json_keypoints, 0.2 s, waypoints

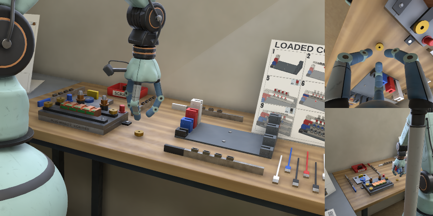R 351 -125 69, 0 0 -100, 99 13 0, 30, tips 0 -25 147, 19 11 146, -19 11 146. Base. Camera -483 -500 381, 89 34 -31, 37 -92 7
{"arm": {"points": [350.3, -124.7, 189.2, 325.8, -127.8, 69.1, 375.5, -121.3, 69.3], "thumb": [0.0, -24.6, 146.6], "index": [19.3, 11.0, 145.7], "middle": [-19.5, 11.3, 145.9]}, "base": [0.0, 0.0, 0.000]}

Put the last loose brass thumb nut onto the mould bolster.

{"arm": {"points": [351.2, -122.8, 183.5, 329.8, -137.0, 63.4, 373.2, -108.0, 63.5], "thumb": [0.0, -24.0, 146.8], "index": [20.7, 11.9, 146.1], "middle": [-21.2, 12.2, 146.4]}}
